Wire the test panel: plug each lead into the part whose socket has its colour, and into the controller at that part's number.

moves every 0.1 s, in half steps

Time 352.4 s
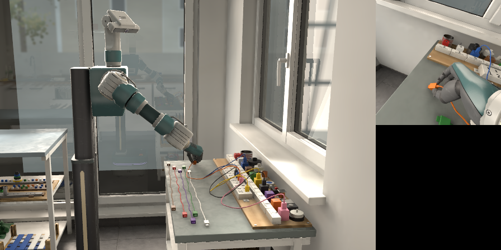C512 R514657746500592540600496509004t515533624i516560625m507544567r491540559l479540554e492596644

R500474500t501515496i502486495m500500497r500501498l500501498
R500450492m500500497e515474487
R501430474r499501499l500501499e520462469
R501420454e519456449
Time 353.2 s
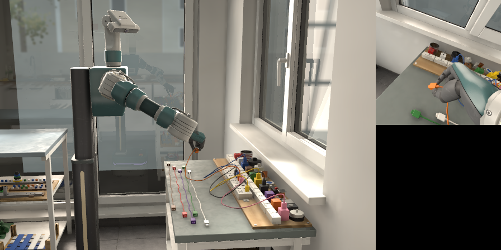C512 R516634726501593537600496508004t515533624i516560625m507545563r490542556l478542551e496581624

R513474401488502501500e479458413
R514480399488502501500e473456415
R516482399488502499500e467454418
R516486399488502499500e462454420
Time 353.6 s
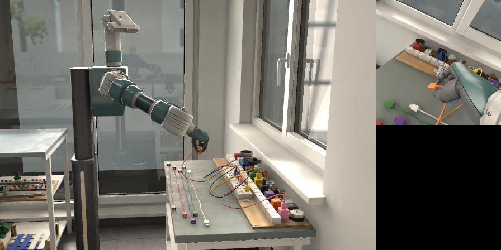C512 R520629703502596529600496507004t515533624i516560625m507545563r490543556l478542551e490572606

R518488399486502499500
R520490399486502499500
R524492398486502499500
R525494400486502499500e449460443
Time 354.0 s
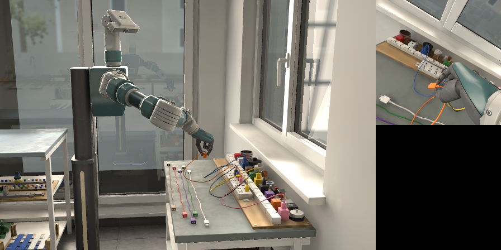C512 R525627680503598520600496506004t515533624i516560625m507545563r490543556l478542551e480564591

R529494400486502499500
R531494402486504499500
R533496402486504499500
R535496402486502499500
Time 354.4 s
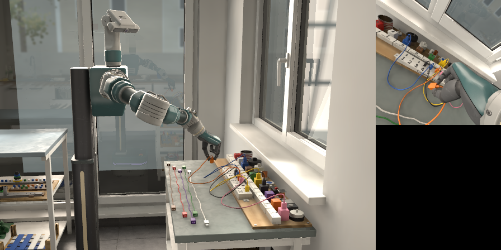C512 R531626658504599510600495505004t515533624i516560625m507545563r490543556l478542551e470557581

R537498404486502499500
R541498406486504499500
R545498407486504499500e477480485
R547500407486502499500
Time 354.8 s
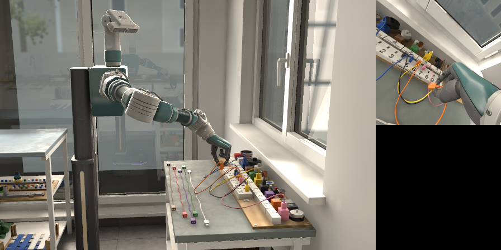C512 R540626637505600500600495503004t515533624i516560625m507545563r490543556l478542551e463553576

R551500409486502499500
R553502413488502499500
R559504417488502499500
R566506420488502499500
